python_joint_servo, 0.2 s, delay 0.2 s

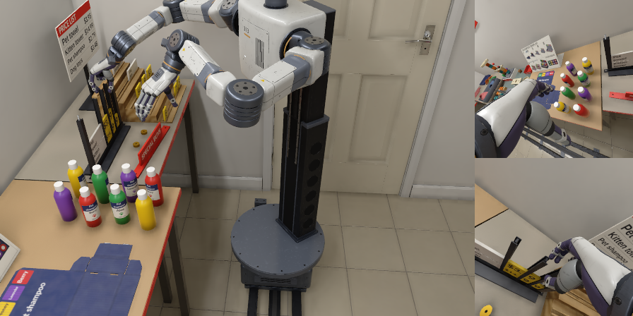R joints 58 74 -67 105 42 -70 75, 557 -460 1019, 5 -2 -100, 81 -59 5, 35, tips 15 22 124, 24 72 126, 6 72 125, -10 40 65, -21 38 58. L joints 90 24 -81 116 56 -98 87, 502 12 1148, 0 0 -100, -100 0 0, 96, tips 15 12 123, 21 -106 124, 4 -106 125, -13 -107 122, -28 -104 102. Torso joints 793. Base. Camera 884 1160 1855, -40 -69 -61, -86 52 -2
right.servo_j([1.020, 1.297, -1.176, 1.834, 0.733, -1.216, 1.305])
right.gripper.move(0.035)
right.move_thumb(0.015, 0.022, 0.124)
right.move_index(0.024, 0.072, 0.126)
right.move_middle(0.006, 0.072, 0.125)
right.move_ring(-0.010, 0.040, 0.065)
right.move_little(-0.021, 0.038, 0.058)
left.servo_j([1.566, 0.416, -1.409, 2.017, 0.985, -1.709, 1.511])
left.gripper.move(0.096)
left.move_thumb(0.015, 0.012, 0.123)
left.move_index(0.021, -0.106, 0.124)
left.move_middle(0.004, -0.106, 0.125)
left.move_ring(-0.013, -0.107, 0.122)
left.move_little(-0.028, -0.104, 0.102)
torso.move(0.793)
base.move(0.000, 0.000, 0.000)

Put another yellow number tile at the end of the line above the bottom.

right.servo_j([1.048, 1.507, -1.110, 1.978, 0.880, -1.227, 1.227])
right.gripper.move(0.036)
right.move_thumb(0.015, 0.022, 0.125)
right.move_index(0.024, 0.072, 0.125)
right.move_ring(-0.010, 0.040, 0.066)
right.move_little(-0.021, 0.039, 0.059)
left.servo_j([1.567, 0.414, -1.409, 2.018, 0.985, -1.711, 1.513])
